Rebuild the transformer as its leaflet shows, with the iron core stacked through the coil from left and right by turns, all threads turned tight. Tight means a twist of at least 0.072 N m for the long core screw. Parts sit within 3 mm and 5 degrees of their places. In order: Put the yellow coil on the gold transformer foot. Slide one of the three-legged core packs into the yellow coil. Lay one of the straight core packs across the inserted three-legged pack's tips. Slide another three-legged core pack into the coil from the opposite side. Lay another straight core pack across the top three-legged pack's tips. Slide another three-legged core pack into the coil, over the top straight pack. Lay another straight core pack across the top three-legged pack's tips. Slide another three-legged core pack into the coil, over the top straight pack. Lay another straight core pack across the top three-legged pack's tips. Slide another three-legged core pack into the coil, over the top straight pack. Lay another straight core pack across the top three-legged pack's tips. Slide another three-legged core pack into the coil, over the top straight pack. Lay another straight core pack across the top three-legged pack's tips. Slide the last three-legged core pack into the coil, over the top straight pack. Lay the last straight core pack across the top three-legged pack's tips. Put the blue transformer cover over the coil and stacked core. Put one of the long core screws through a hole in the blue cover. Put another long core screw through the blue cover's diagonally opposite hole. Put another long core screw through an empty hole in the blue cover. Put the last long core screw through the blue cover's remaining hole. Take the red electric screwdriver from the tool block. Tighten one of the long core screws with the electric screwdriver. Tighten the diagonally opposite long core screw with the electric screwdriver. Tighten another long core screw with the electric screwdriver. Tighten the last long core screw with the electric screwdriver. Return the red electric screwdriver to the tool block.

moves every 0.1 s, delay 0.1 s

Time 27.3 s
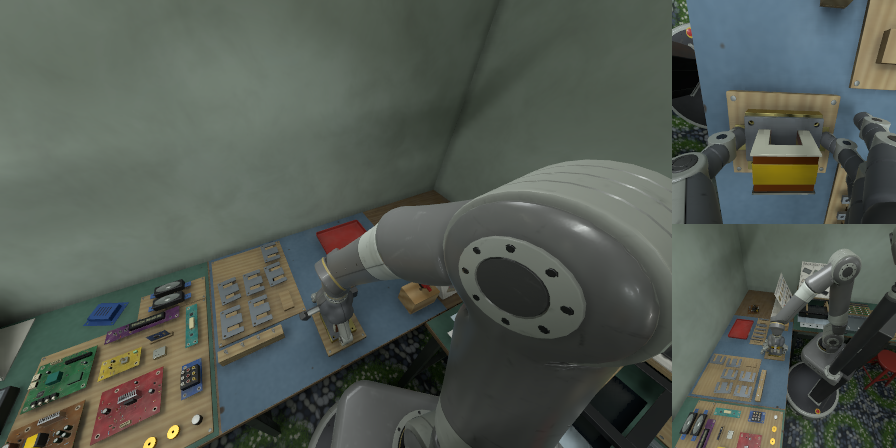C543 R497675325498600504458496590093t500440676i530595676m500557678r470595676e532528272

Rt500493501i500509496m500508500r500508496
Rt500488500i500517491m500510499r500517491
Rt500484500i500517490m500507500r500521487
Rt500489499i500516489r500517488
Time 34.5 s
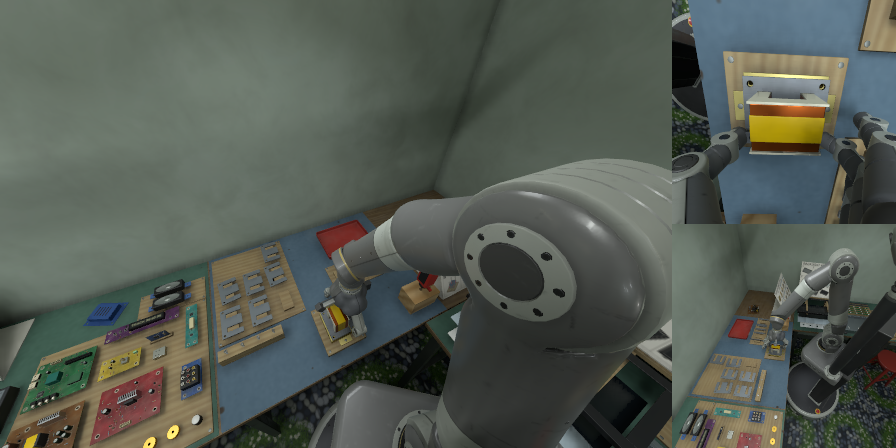C543 R507675330500600502458498591089t500442676i530595677m500555678r470603673e535528273

hold
R499502500
R500502500
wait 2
Rt500523498m500466495r500503498
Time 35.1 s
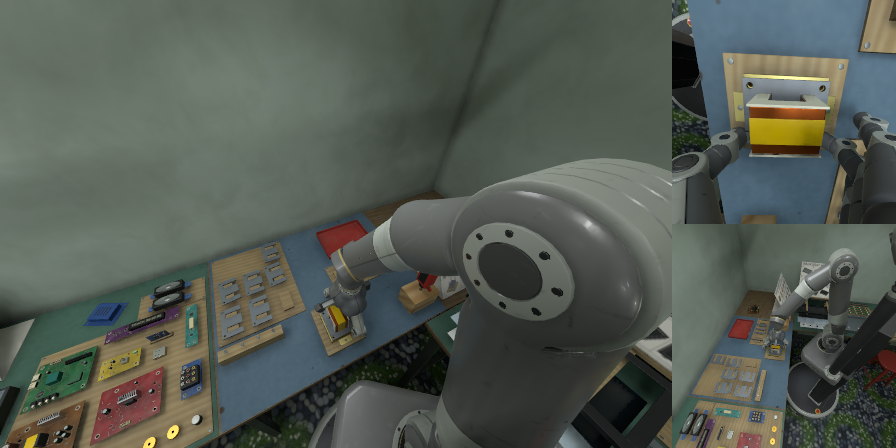C543 R507675330499600502458498591089t500442676i530595677m500555678r470603673e534528273

Rt500508500m500488500r500501499
Rt500499500m500501500r500501500
Rt500498500m500502500
Rt500497500m500502500
R500501500t500496500m500503500r500501500
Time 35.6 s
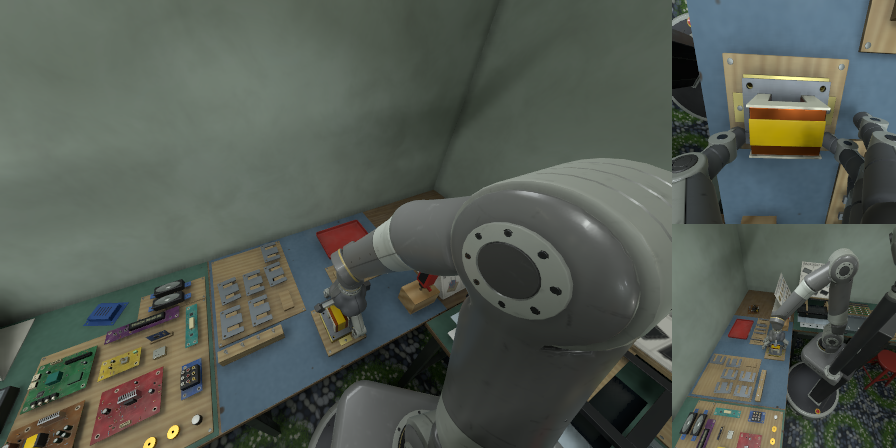C543 R507675330499600502458498591094t500440676i530595677m500558678r470603673e534529273

Rt500489500i500515492m500511500r500511493
Rt500489500i500520488m500510500r500515489
Rt500494500i500520487m500506500r500511492
Rt500499500i500516489r500508493
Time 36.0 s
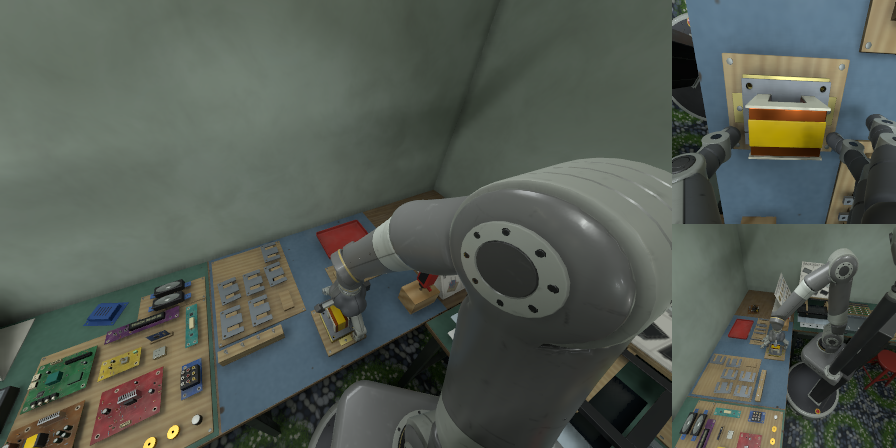C543 R507675330499600502458498591114t500430676i530613666m500567678r470616665e534529273

Rt500501500i500511492r500508493
Ri500506495r500507494
Ri500503498
Rr500502498
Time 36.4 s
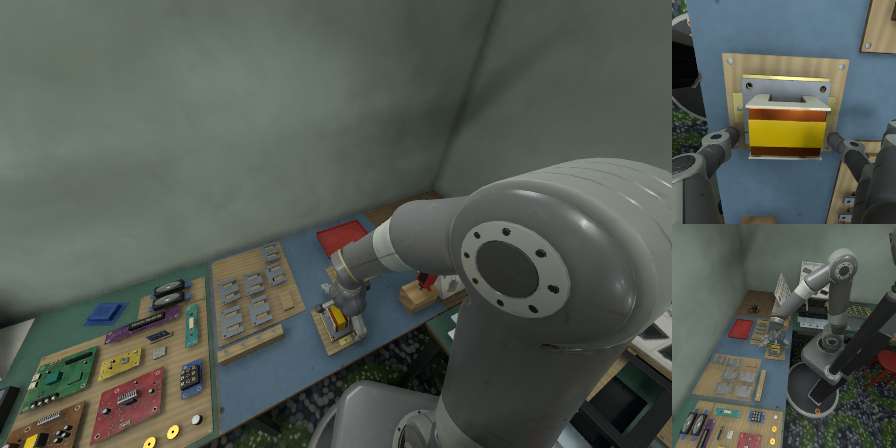C543 R507675330499600502458498591113t500431676i530623659m500567678r470623658e534529273

Ri500502498r500501499
R500498500t500504500m500497500
R500492500m500496500
R499482500t500501500m500499500
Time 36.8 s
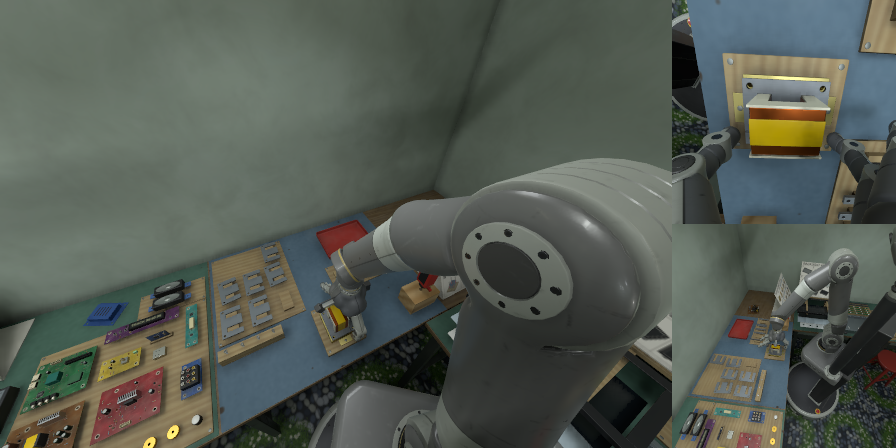C543 R507674330499600502458498591108t500433676i530624657m500565678r470624657e535528272

R496467501t500506500i500497502m500490500r500497502
R489456504t500501500i500500499m500498500r500501500
R473463510t500505500i500499501m500491500r500499501
R456477517t500499500i500503498m500503500r500502499
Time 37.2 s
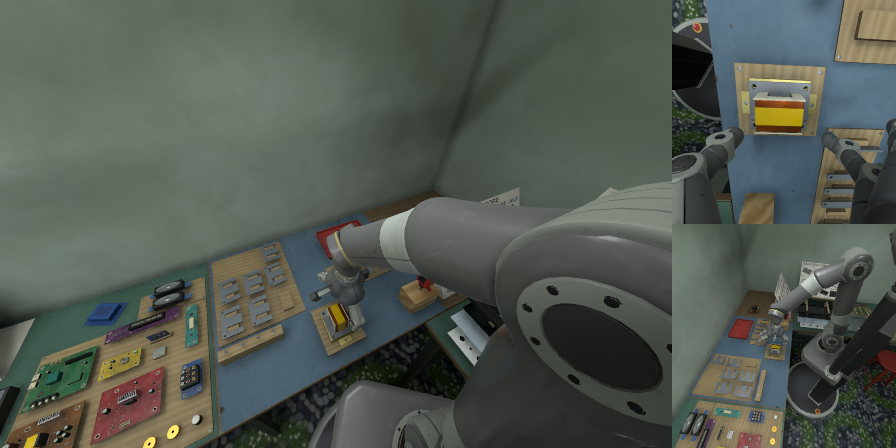C543 R500658332499600503458497591100t500436676i530623658m500559678r470624657e536526263

R447495522
R445507522t500499500
R445512521
R444512521
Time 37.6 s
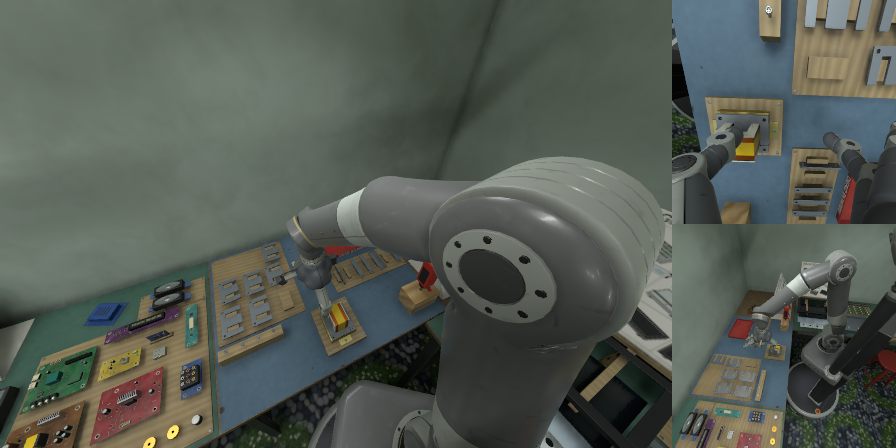C543 R477659342500600502458499591103t500435676i530625656m500562678r470625657e528531279

R444512522
R444513522
R445513522
R445512522
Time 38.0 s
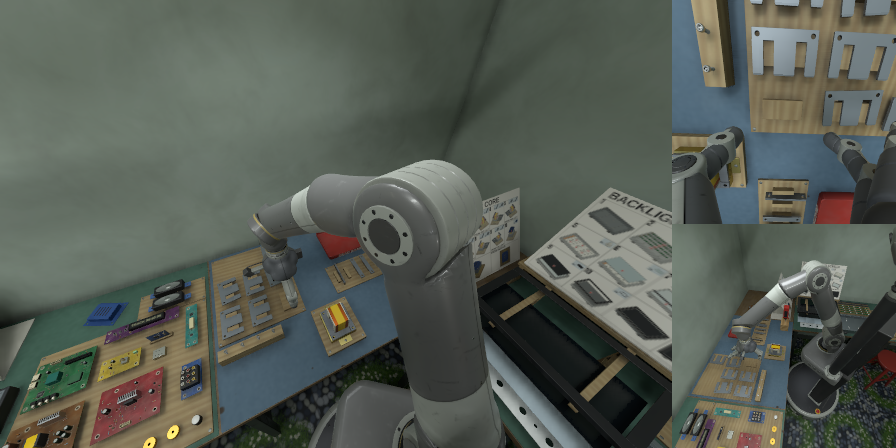C543 R452664352500600501458499591104t500435676i530625657m500562678r470625657e514541295

R445512522
R446512521
R453511518
R462509515
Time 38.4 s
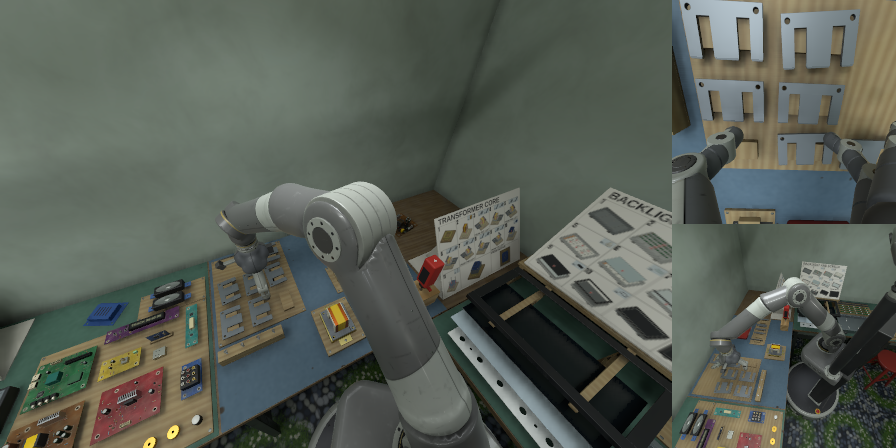C543 R429669360500600501458499591104t500435676i530625657m500562678r470625657e499556306

R475506511
R485504506
R494501503
hold
